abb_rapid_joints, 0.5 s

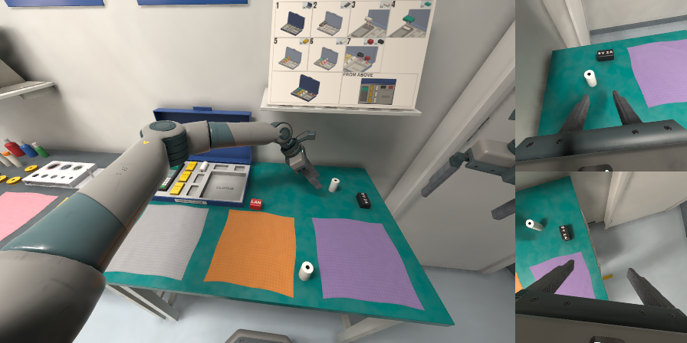R joints 106 78 -86 121 -86 102 -113, 478 -472 209, 15 -7 -99, -42 -91 0, 128. L joints 89 10 -97 75 112 -48 -35, 670 -174 76, -1 -64 -77, -100 0 1, 56. Torso joints 598. Base. Head 6 40. Camera 140 7 552, 76 8 -65, 11 -99 0
T_ROB_R: MoveAbsJ [106.3,78.5,-85.7,120.8,-86.0,102.1,-113.0], vmax, fine, tool0;
T_ROB_R: g_MoveTo 128.0;
T_ROB_L: MoveAbsJ [88.7,10.0,-96.9,74.9,112.4,-47.8,-34.7], vmax, fine, tool0;
T_ROB_L: g_MoveTo 56.5;
Set_torso [597.8];
Set_base [0.0,0.0,0.0];
Set_head [6.1,40.1];

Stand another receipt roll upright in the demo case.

T_ROB_R: MoveAbsJ [106.4,78.4,-85.7,120.9,-86.0,102.1,-112.8], vmax, fine, tool0;
T_ROB_L: MoveAbsJ [87.2,1.3,-95.2,61.5,114.2,-50.4,-39.6], vmax, fine, tool0;
Set_base [0.1,0.1,0.0];
Set_head [6.0,40.0];
